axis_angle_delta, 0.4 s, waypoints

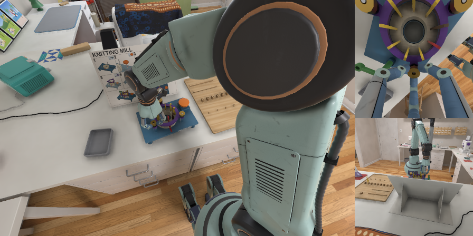R 389 196 124, 0 0 -100, -100 -10 0, 21, tips 0 -18 147, 16 9 146, -17 10 147. Camera 50 189 642, 53 -16 -83, -30 -96 0

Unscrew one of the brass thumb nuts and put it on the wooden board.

position: 0.0 0.0 0.3; gripper: 0.6; thumb: 0.0 1.0 -0.4; index: -1.4 -0.8 -0.7; middle: 1.4 -0.8 -0.8
